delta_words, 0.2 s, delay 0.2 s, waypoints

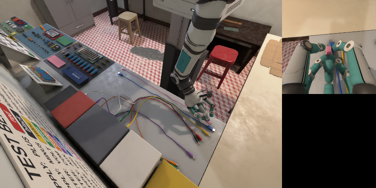R 311 624 311, 53 57 -63, -77 63 -7, 24, tips 0 -29 147, 26 -9 146, 0 10 147, 12 -17 93, -12 1 147. Base. Camera 669, -2 80 60, 100 3 0

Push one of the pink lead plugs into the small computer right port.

R right 7 down 2 near 26 tipnear 1 ccw 1 close 2t500500500i500500500m498497498r500500500l503502498 B500499500
